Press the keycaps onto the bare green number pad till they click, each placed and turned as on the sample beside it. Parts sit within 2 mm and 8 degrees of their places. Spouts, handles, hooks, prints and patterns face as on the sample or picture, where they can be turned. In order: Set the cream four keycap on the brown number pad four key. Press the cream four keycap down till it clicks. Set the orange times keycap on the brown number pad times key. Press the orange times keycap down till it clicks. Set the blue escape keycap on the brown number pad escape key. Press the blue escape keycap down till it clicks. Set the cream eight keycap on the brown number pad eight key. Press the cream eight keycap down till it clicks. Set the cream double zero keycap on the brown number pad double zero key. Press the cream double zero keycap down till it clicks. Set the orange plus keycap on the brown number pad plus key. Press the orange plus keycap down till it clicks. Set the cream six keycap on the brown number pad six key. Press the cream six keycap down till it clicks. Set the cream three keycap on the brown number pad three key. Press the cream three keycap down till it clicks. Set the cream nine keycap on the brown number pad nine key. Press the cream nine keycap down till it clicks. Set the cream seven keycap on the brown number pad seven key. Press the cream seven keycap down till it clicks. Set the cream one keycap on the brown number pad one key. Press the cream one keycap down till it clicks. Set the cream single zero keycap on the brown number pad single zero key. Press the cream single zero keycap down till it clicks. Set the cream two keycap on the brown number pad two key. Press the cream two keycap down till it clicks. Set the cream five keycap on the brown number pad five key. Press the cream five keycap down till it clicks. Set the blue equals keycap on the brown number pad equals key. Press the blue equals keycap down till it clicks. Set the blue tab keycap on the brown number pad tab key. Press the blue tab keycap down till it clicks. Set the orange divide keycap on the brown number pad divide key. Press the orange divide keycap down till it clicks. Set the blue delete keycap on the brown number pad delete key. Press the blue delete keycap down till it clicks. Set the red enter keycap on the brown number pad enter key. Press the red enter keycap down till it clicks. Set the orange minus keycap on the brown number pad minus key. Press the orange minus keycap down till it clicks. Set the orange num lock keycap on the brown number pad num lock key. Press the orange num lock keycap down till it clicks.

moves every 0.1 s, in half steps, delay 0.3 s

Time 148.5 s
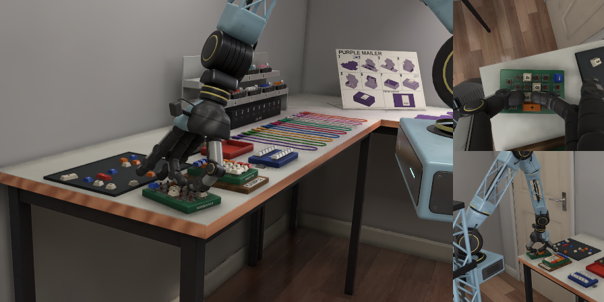C514 R479577488474593473429500570009t500481657i530611668m500514660r470615665e550410505

R504490504
R504494504t500500501i500509493m500501501r500506495
Rt500502501i500513489m500498501r500510491
Rt500504501i500512490m500496501
